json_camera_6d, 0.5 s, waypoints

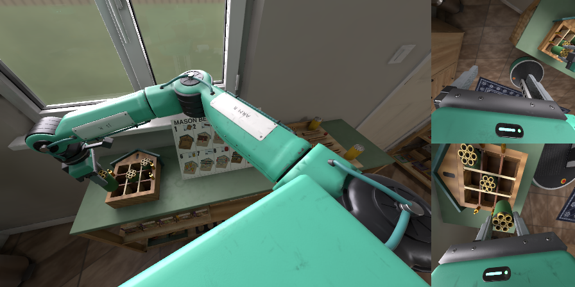R -405 120 512, 0 67 74, 56 61 -56, 45. L -651 93 200, 0 67 74, 88 -35 32, 110. Base. Head -28 48. Camera 656, 0 -67 -74
{"right": {"position": [-0.405, 0.120, 0.512], "rotation": [0.828, -0.414, 0.377, 0.560, 0.614, -0.555], "gripper": 0.045}, "left": {"position": [-0.651, 0.093, 0.200], "rotation": [-0.477, -0.652, 0.589, 0.879, -0.353, 0.322], "gripper": 0.110}, "base": [0.000, 0.000, 0.000], "head": [-0.497, 0.835]}

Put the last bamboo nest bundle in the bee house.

{"right": {"position": [-0.408, 0.138, 0.532], "rotation": [0.828, -0.413, 0.379, 0.561, 0.617, -0.552], "gripper": 0.037}, "left": {"position": [-0.651, 0.093, 0.200], "rotation": [-0.477, -0.653, 0.588, 0.879, -0.352, 0.322], "gripper": 0.110}, "base": [0.000, 0.000, 0.000], "head": [-0.496, 0.835]}
